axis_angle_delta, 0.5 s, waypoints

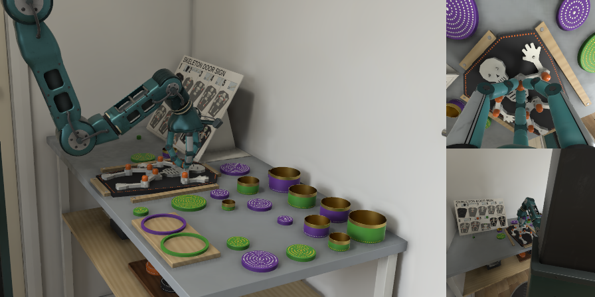R 414 219 55, 1 0 -100, -58 -82 0, 10, tips 0 -13 152, 11 6 152, -12 7 152. Base. Camera 658 -1321 593, -9 95 -30, 99 10 4

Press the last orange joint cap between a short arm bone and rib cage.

position: 0.0 -0.1 -1.2; gripper: 0.0; thumb: 0.0 1.8 -1.0; index: -2.2 -1.3 -1.6; middle: 2.2 -1.3 -1.6
